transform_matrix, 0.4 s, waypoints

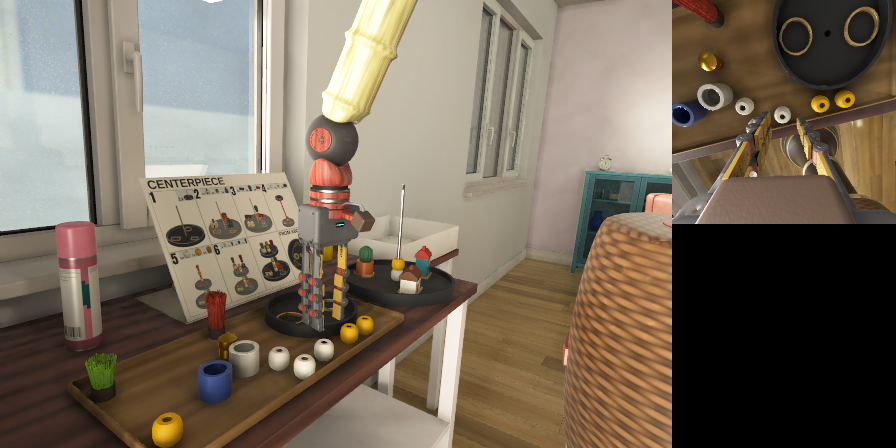R 548 76 91, 0 -1 -100, -27 -96 1, 42. Base. Camera 197 611 361, 53 -83 -19, -84 -54 4
matrix: 0.961 -0.275 -0.003 0.548 -0.275 -0.961 -0.008 0.076 -0.001 0.009 -1.000 0.091; gripper: 0.042
base: 0.000 0.000 0.000

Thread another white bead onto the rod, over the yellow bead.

matrix: 0.964 -0.267 0.000 0.548 -0.267 -0.964 0.001 0.077 0.000 -0.001 -1.000 0.035
